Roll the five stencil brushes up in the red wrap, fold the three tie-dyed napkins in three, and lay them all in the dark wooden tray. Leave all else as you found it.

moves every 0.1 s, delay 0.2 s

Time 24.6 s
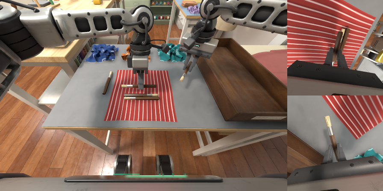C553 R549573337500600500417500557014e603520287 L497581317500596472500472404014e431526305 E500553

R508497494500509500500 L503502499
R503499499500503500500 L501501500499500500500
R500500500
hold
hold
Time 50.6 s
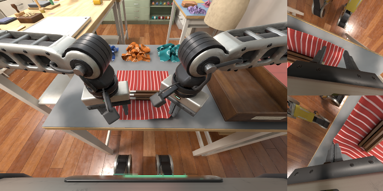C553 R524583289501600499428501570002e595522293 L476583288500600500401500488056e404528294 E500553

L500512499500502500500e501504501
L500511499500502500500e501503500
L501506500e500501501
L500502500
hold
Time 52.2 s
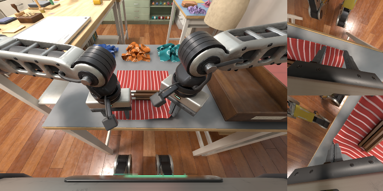C553 R524583289501600499428501570002e595522293 L476588288500600499400500494049e404530295 E500553

L500502500500500500494
hold
L500502500500500500493
hold
L500502500500500500493
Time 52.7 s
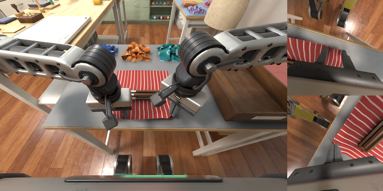C553 R524583289501600499428501570002e595522293 L476588288500600500400500494037e404530295 E500553

hold
L500503499500500500493
hold
L500502499499500500494
hold
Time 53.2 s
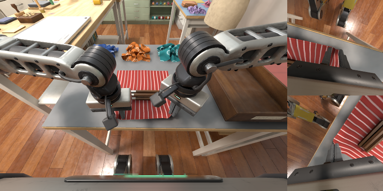C553 R524583289501600499428501570002e596522293 L476588288500600500400500494024e404530295 E500553

L500502500500500500493
hold
L499503500500500500495
hold
hold
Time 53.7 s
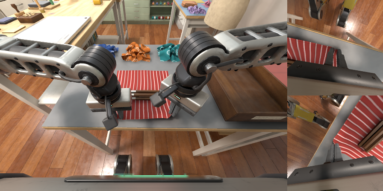C553 R524583289500600499428501570002e595522293 L476588288501600500400501494005e404530295 E500553

hold
hold
hold
hold
hold
L498502500
hold
L498503500
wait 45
R501499501501501501500 L500497501
R500498502501501502500 L501492502
R500498502501500503500 L501489504500500502495
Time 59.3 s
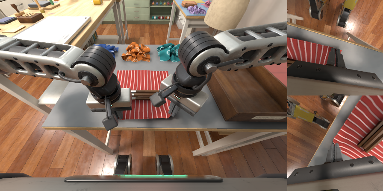C553 R524582289499600500429500570002e596522293 L477588288501600500400501494005e404530295 E500553

R499497502500500504500 L501487505499500502500
R499495504497500505500 L501487506496500501500
R499494507495500506500 L501488507493500500500
R499492510494500507500 L500490509491500500500
R500491512494499507500 L500490511491500500500
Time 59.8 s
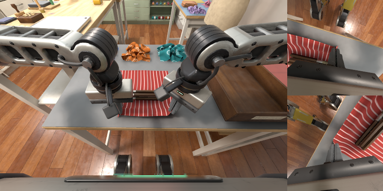C553 R523580292491600496429496570002e600523290 L477581291499600494400499494002e406527295 E500553

R500491514494499507500 L500491512491500500500
R499492514495499507500 L500492512491500500500
R499494514495499507500 L500494512490500500500
R499496515494499507500 L500494513489500500500
R500497516494499508500 L500495514489500500500
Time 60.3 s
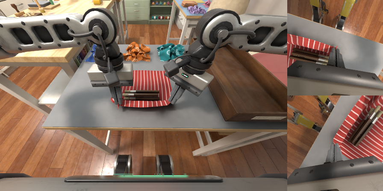C553 R523576299478596485428495570002e604525287 L477576298500597476400498494002e407527296 E500553

R500497516494498508500 L500496514489500500500
R499498516495498507500 L500496514489500500500
R498499516495498507500 L500498514490500500500
R499502516495498507500 L500501514490500500500
R500505517496498506500e496505504 L500503514490500500500e514493506
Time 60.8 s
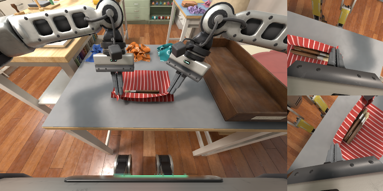C553 R523574308465590473427492568002e604529287 L477574306500590455400497495002e412529299 E500553

R499508517496498506500 L500506515491500501500e514488505
R499510516496498506500 L499506515491500500500e516494506
R499511514497498506500 L499506512490500500500e516496505
R499508511497498505500 L500505509491500500500e516498505
R500504506498499503500 L500503505e511499504
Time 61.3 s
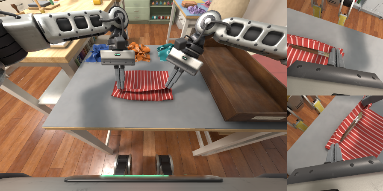C553 R522579317456583465425489566002e601534290 L477577313500579439400496496002e421527302 E500553

hold
hold
hold
hold
hold
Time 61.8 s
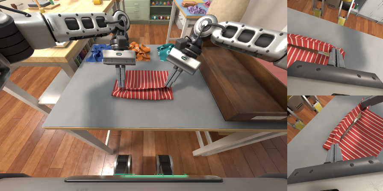C553 R522579318454581463425488565002e600535290 L477577315500577436400496496002e423526303 E500553

R500500500496498504500 L500499500493500500500e508501502
R500500500492495507500 L501498500487500500500e516503504
R500500501491494508500 L501498501485500500500e518503503
R499500500492494507500 L500498500486500500500e520501504
R500500500493495506500 L501498500488500500500e521495503
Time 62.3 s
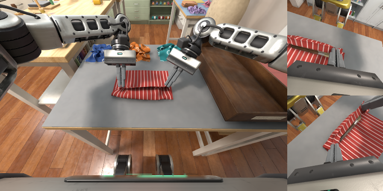C553 R522580319450573453423487562002e598538291 L477577315500565424400496496002e429527304 E500553

R500500500495496505500 L501499500491500500500e521489502
R500500500496497504500 L500500499492500501500e527482501
R500500500496497503500 L500499500494500500513e530478499
R500500500497498503500 L500497502497499500500e527482499
R500501500498498503500 L499498502499499500530e518489499
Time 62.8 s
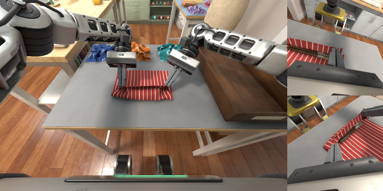C553 R522579319448563442419487557002e595541293 L477576315500551414400496497002e442520305 E500553

R500500500498498502500 Le509494499
R500500500498498502500 L500499501501500501507
L500496502505498503500
L500492503509497506505e488483496
L501488504512496507500e485479495
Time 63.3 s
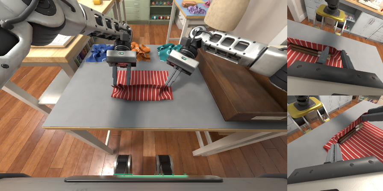C553 R522580319448558438418485555002e593543294 L477575316501553415400494495039e447515304 E500553

L502486504513495507505e486476493
R500500500 L502486504513494506500e487477493
L502489503513493506500e486479492
L503494502512492508500e488484493
L503497500510490509504e489488494
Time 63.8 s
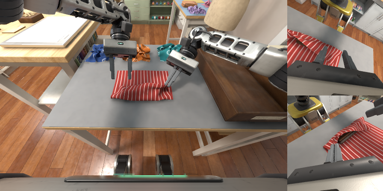C553 R522580319448558438418485555002e593543294 L478568318501572430403484482049e439503300 E500553

L503499499509488509500e488491495
L504501499509487510500e487495496
L505501499509487509500e487497497
L505501498509487509503e487499497
L505501497509486508500e488498497
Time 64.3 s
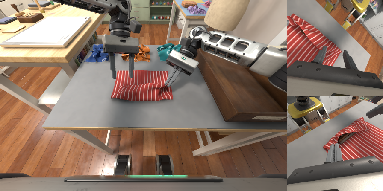C553 R522580319448559438418485555002e593543294 L480568317501583445414472457053e433499298 E500553

L506501497509486508500e492494495
L506501497509485507500e498488493
L506501497509485507503
L506501497509485506500
L506501496509485506500
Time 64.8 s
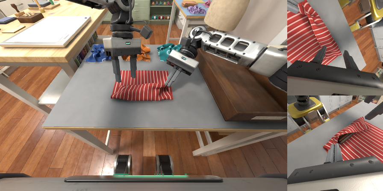C553 R522579319448559438418485555002e593543294 L484568316501592461434471430059e430494295 E500553

L506501496509485505500e498490494
L506501497509485504503e497492495
L505501497509485504500e501488492
L505501497509484504500
L505500497509484503500
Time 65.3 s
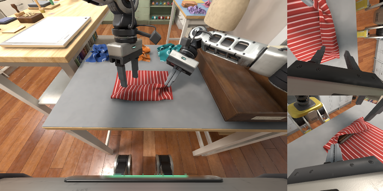C553 R522580319448559438418485555002e593543294 L487569314500597478460480410062e430487291 E500553

L504501497509484502503
L504501498509484502500
L503500498509485501500
L502500499508488501500
L501500499505491500500
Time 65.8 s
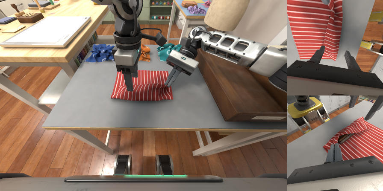C553 R522580319448559438418485555002e593543294 L489569312500600495491495401065e434479284 E500553

L500500499502495500500
L500500500e498501501
hold
hold
R500500500500500500511
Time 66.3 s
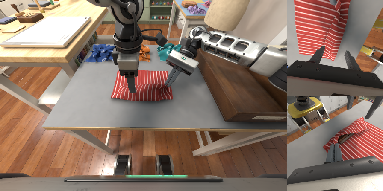C553 R522580319448559438418485555002e593543294 L490569312500600500499500400065e435477283 E500553

R500500500500500500524
R500500501
R501499502501500501505
R504494506504500502500
R509490511507500504505
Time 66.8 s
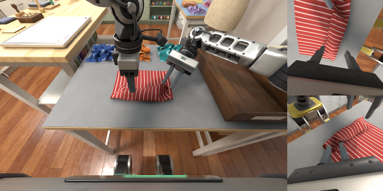C553 R522579319447559439418484555031e593543294 L490569312500600500499500400065e435477283 E500553

R513487513509499505500
R515487512510499504504
R515490506511500504500
R514493501511500505504
R515495498511500506500
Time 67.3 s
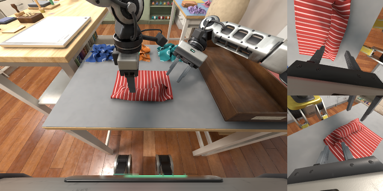C553 R529573325443564449420469551040e598540291 L490569312500600500499500400065e435477283 E500553

R515495497512501505504
R516496497512501504500
R516496496512500504504
R515497496512500505500
R514497496512500504504
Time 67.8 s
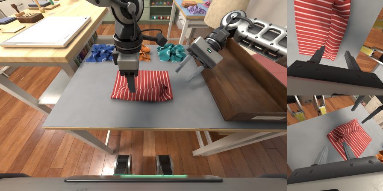C553 R538571323436568465424451542052e610539281 L490569312500600500499500400065e435477283 E500553

R513497496512500503500
R511497497512500503504
R509498498512500503500
R507499498511500503500
R504499499506500502500
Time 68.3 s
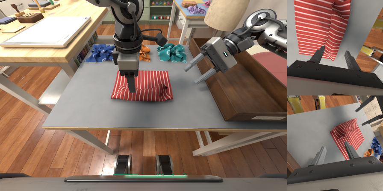C553 R544569321431570481428437529060e618538270 L490569312500600500499500400065e435477283 E500553

hold
R500500500500500500500
hold
L501501500500500500504
L503505501
L506510501500501500504
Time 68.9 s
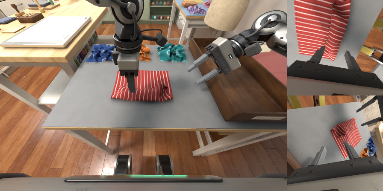C553 R545569321430570485429434525060e620538267 L490569312500600500499500400067e435477283 E500553

L508513501
L510515501500501500503
L509516502
L507516502501501500500
L505515501
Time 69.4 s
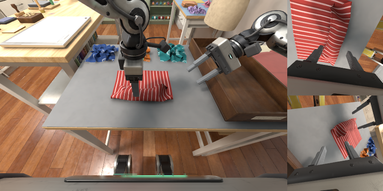C553 R545569321430570485429434525060e620538267 L494576313500600500497500400076e440481287 E500553

L504515500500500500500
L503515500
L502515500
L502513500
L502510500
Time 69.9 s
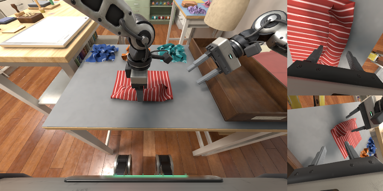C553 R545569321430570485429434525060e620538267 L496584313500600500497500400076e445485290 E500553

hold
hold
hold
L500500500500500500497
hold
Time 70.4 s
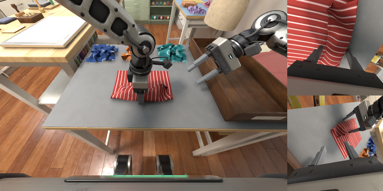C553 R545569321430570485429434525060e620538267 L497588313500600500497500400076e446486291 E500553

L499500500500500500497
hold
L500500500500500500497
hold
L500500500500500500497
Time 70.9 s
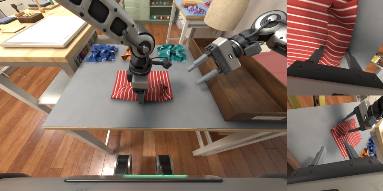C553 R545569321430570485429434525060e620538267 L496588313500600500497500400068e446486291 E500553

hold
L500500499500500500497
hold
L500500500500500500497
hold
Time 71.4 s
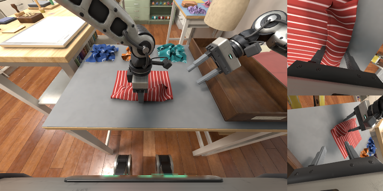C553 R545569321430570485429434525060e620538267 L496588313500600500497500400062e446486291 E500553

L500500500500500500497
hold
L500500500500500500497
hold
L500500500500500500497
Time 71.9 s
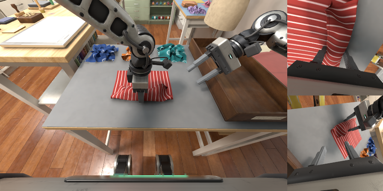C553 R545569321430570485429434525060e620538267 L496588313500600500497500400053e446486291 E500553

hold
hold
hold
hold
hold
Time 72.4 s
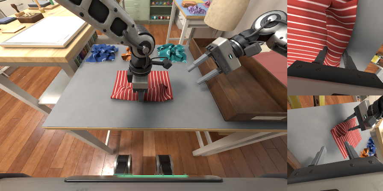C553 R545569321430570485429434525060e620538267 L496588313500600500497500400050e446486291 E500553

hold
hold
hold
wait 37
L500500500500500500497
hold
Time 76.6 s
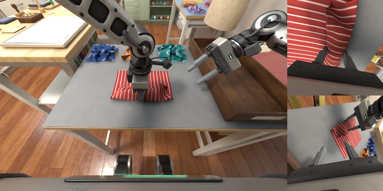C553 R545569321430570485429434525060e620538267 L496588313500600500497500400050e446486291 E500553

L500500499500500500497
hold
L500500500500500500497
hold
L500500500500500500497
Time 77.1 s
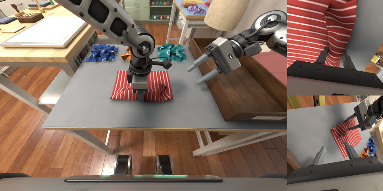C553 R545569321430570485429434525060e620538267 L496588313500600500497500400042e446486291 E500553

hold
hold
hold
hold
hold
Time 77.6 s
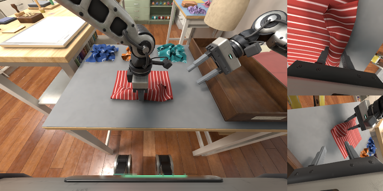C553 R545569321430570485429434525060e620538267 L497587313500600501497501400041e446486291 E500553

L499501500499500500497
hold
L500501500500500500500
hold
hold
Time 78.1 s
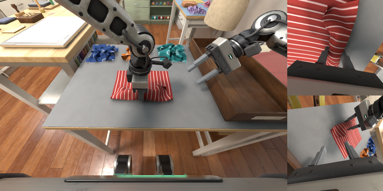C553 R545569321430570485429434525060e620538267 L496587313500600500497500400040e446486291 E500553

hold
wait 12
L500500500493500500500
L500498500486500500500
L500497500483500500500e493520513
L500495499483500500500
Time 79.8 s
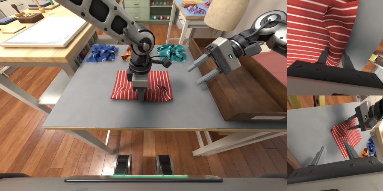C553 R545569321430570485429434525060e620538267 L496587313500599490497490401040e443490294 E500553

L501495499484500500500
L500496500484500500500
L500496500484500500500
L500496500485500500500
L501497499485500500500
